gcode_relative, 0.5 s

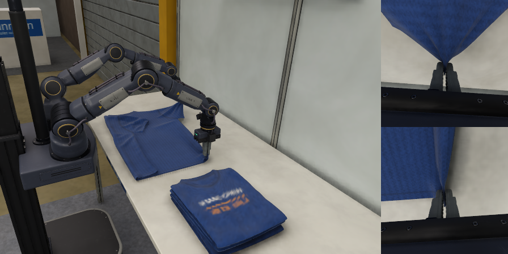R 608 -335 38, 0 0 -100, 100 0 0, 5. L 747 164 87, 39 0 -92, 0 100 0, 5. Base. Camera -25 -1305 733, 44 78 -44, 88 -48 3

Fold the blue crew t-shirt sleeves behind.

T1 G91 G1 X-15.5 Y0.0 Z18.2 A0.0 B0.0 C0.0 S4.8
T2 G91 G1 X-41.3 Y0.6 Z54.5 A0.1 B1.7 C0.1 S4.1
